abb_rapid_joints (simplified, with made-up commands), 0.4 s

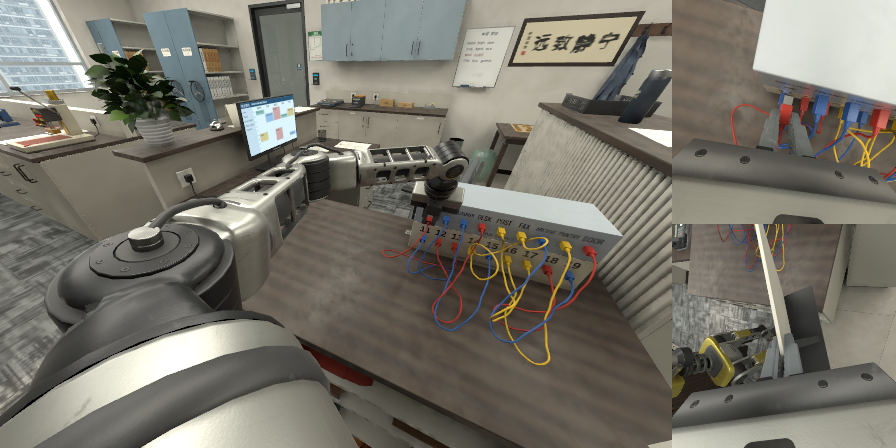R joints 131 65 -121 81 -41 88 -35, 453 -324 327, 4 58 -82, 77 -54 -35, 4. L joints 82 46 -80 73 65 -80 59, 603 349 148, 32 19 -93, 51 -86 0, 14. Torso joints 459. Base. Head 55 35. Camera 91 72 499, 47 67 -57, 82 -57 0
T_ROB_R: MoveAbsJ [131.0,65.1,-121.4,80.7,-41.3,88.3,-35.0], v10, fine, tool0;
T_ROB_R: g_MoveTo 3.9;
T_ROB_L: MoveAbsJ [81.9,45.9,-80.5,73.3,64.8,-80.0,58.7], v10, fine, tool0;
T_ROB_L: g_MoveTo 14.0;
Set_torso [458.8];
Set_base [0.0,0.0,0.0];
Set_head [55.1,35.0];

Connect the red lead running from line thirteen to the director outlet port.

T_ROB_R: MoveAbsJ [131.1,65.0,-121.3,80.4,-40.9,88.7,-34.9], v10, fine, tool0;
T_ROB_R: g_MoveTo 0.0;
T_ROB_L: MoveAbsJ [81.9,44.7,-80.2,69.8,64.9,-79.2,56.5], v40, fine, tool0;
T_ROB_L: g_MoveTo 0.0;
